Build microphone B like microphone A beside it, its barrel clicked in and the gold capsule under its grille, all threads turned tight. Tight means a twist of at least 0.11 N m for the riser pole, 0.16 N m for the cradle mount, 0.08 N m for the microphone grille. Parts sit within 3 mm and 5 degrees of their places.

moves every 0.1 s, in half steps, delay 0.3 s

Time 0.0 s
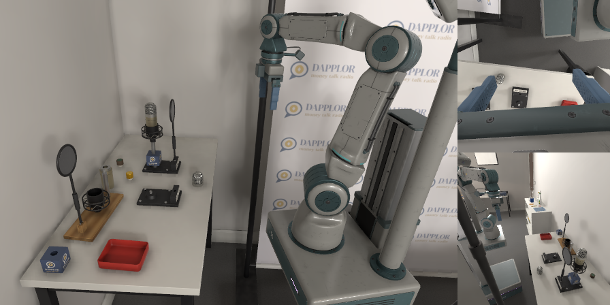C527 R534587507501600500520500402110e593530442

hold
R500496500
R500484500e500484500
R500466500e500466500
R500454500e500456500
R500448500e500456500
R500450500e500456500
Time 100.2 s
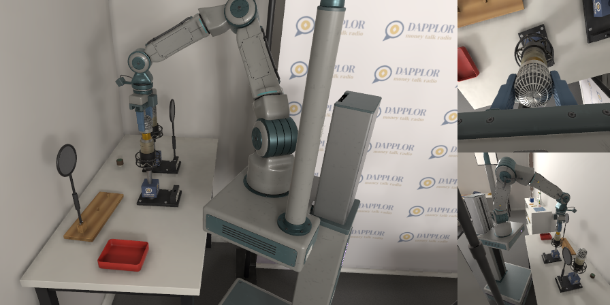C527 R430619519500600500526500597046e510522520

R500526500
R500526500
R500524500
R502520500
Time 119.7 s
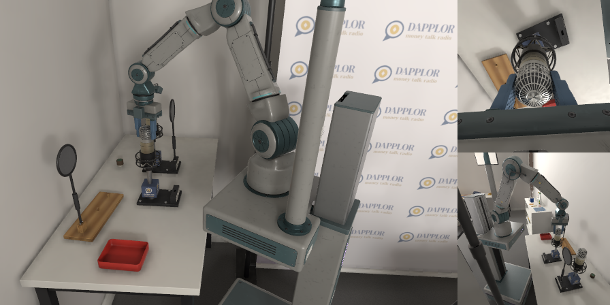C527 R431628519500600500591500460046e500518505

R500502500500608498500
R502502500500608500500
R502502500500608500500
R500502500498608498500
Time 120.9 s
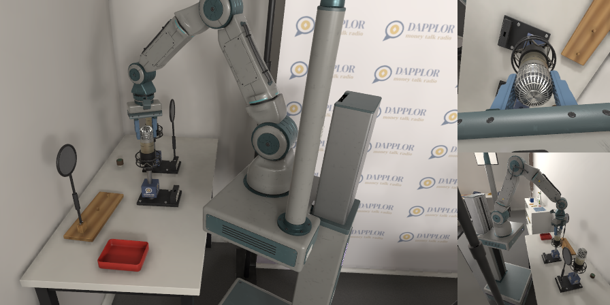C527 R431628519500600500405500467046e494516489

R500502500500608500500
R500502500500608500500
R500502500500608500500
R500502500500608500500
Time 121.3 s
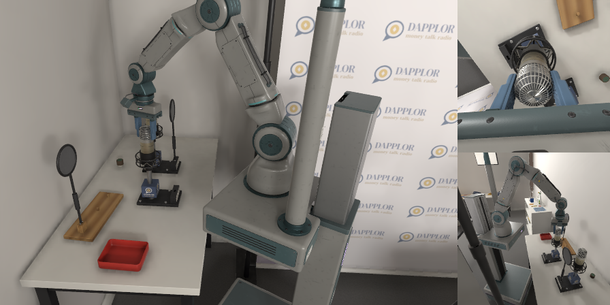C527 R431628519500600500411500545046e492516485

R500502500500608500500
R500502500500606500500
R500502500500590500500
R500502500498568500500
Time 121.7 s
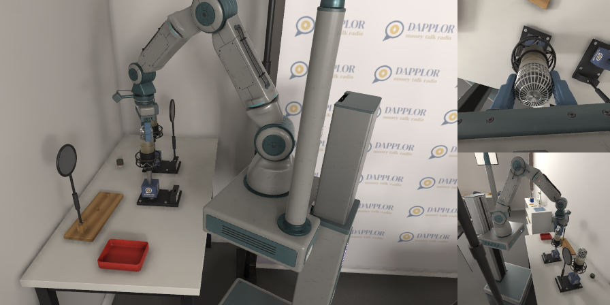C527 R431628519500600500470500595046e490517480

R500502500498540500500
hold
hold
hold
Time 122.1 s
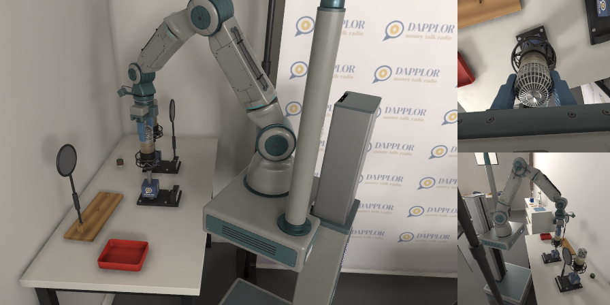C527 R431628519500600500532500595046e487517476

R500502500500502500513
hold
hold
hold
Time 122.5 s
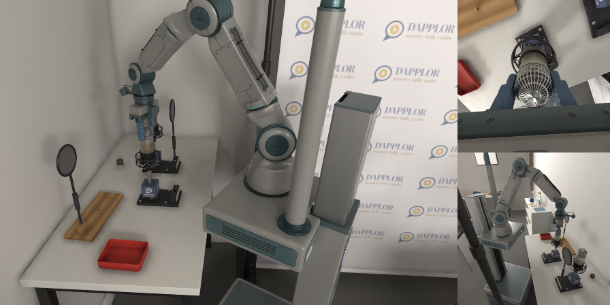C527 R431628519500600500538500592046e487518475

R500492500
R500480500
R500458500
R500432500
R495412495500492500500
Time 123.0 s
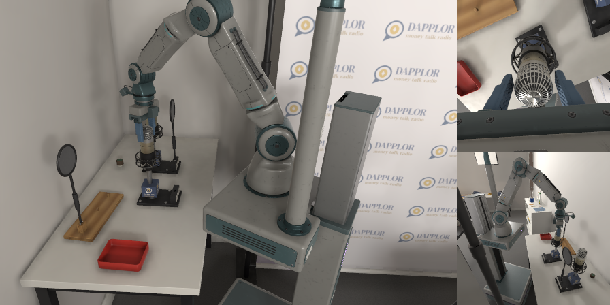C527 R431628519500600500539500592059e487517475

R490402485500480500500
R477408469500462500500
R462422453500442500500
R448444439500428498477
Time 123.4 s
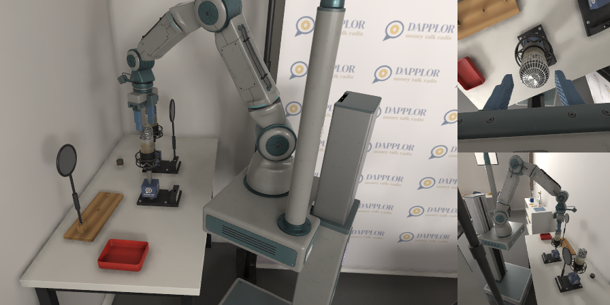C527 R431615519500600500537500593059e494514474

R438466431500422498500
R435484425500422500500
R435494423500422500500
R435502423500422500500
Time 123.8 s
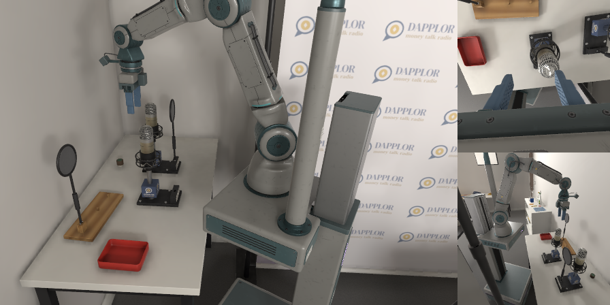C527 R423598510500600500500500600057e498512472

R433510426498424502500
R435516425498424502500
R437518425500422500500
R437522425500426500500
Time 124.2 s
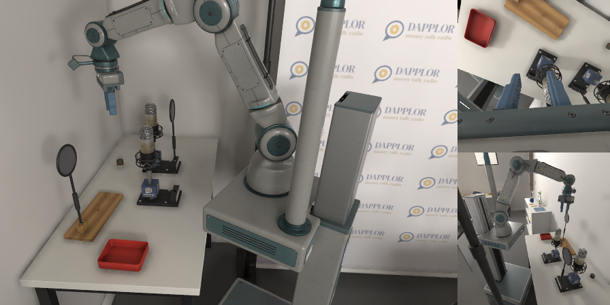C527 R409596494500600501445500583036e490516470

R436528427500432500500
R443530436500446502500
R455530446498464502500
R470526462498482500500
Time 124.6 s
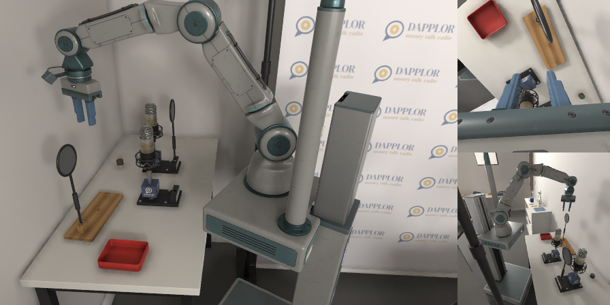C527 R397599480500600500412500547036e480522468

R483522480500494500500
R491514493
R498506498
hold
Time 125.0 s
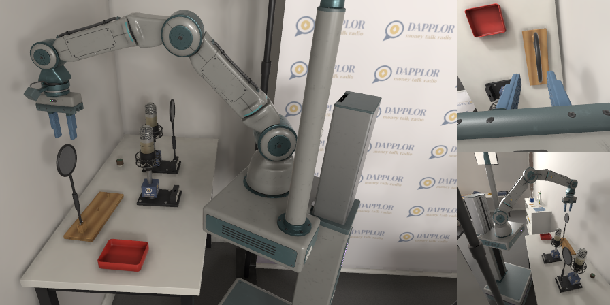C527 R385606466500600500401500513036e471530465

hold
hold
R500504502
R501512504
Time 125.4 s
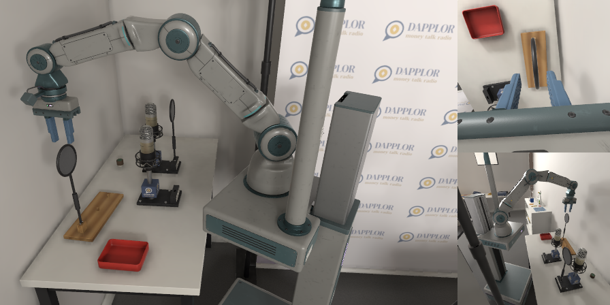C527 R384608465500600500401500513036e470531465

R501526506500498500500
R501536506
R500548502
R500554500
R500556500
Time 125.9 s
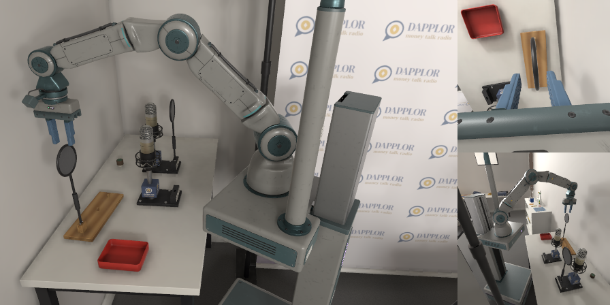C527 R384610466500600500401500512036e469531465

R500554500
R500540500
R502524500
R502510500
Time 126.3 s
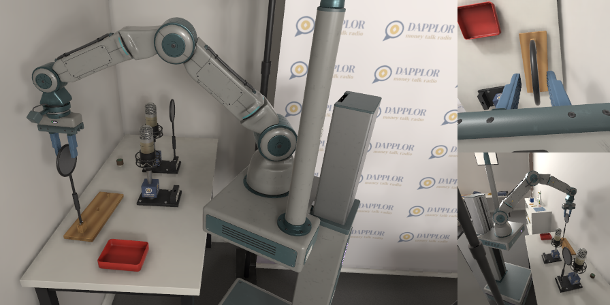C527 R384621466500600500401500512036e467534465

hold
hold
R500500502500500500464
hold
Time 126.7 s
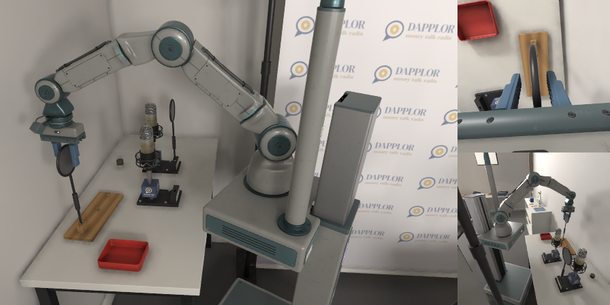C527 R384628466500600500401500512036e465536465

hold
hold
hold
hold
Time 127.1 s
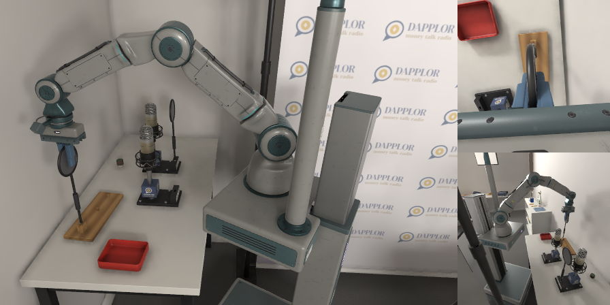C527 R384628466500600500401500512007e465536465

R500488500
R500472500
R502454500
R508444501
R532450507
R557466517
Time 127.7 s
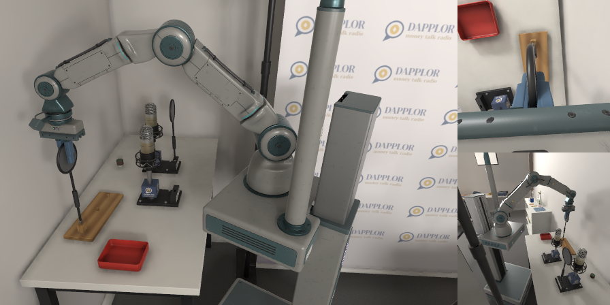C527 R384624466500600500401500512007e466535465

R581476528
R593482536500498500500
R598486543500496500500
R597490547500496498500
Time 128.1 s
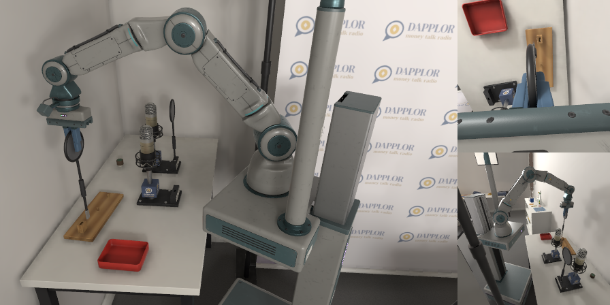C527 R393615469500600500401500512007e473528465

R594492554500496498500
R590494557500496500500
R589494563500496500500
R586496567500496498500
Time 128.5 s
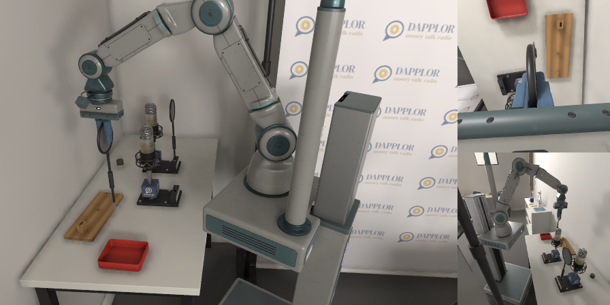C527 R413613478500600500400500509007e490516469

R580498572500496498500
R577500575500496500500
R573500579502496500500
R570502582502496500500
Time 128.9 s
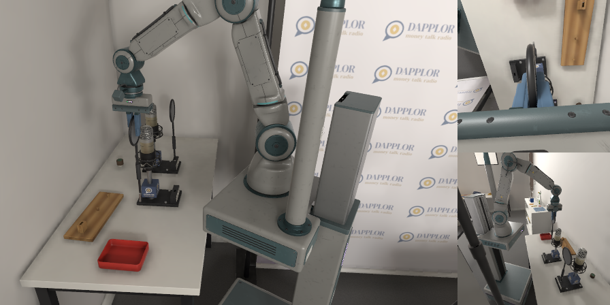C527 R432612491500600500400500506007e504509473

R562508581
R553512577500498500500
R536518563
R523526543
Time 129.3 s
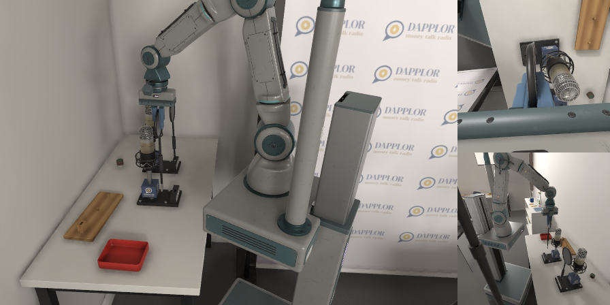C527 R447612508500600500400500503007e514507476

R512526522
R503522508
R500512500
hold
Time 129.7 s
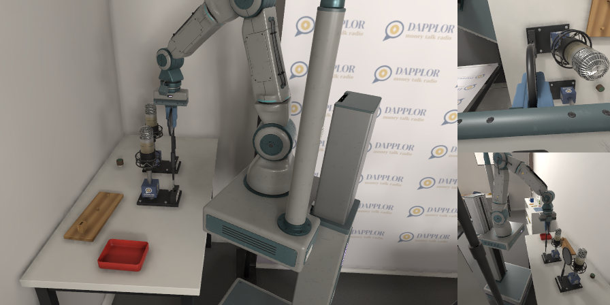C527 R454617519500600499400500503007e514507479

hold
hold
R502500498
R502502498
R503504495
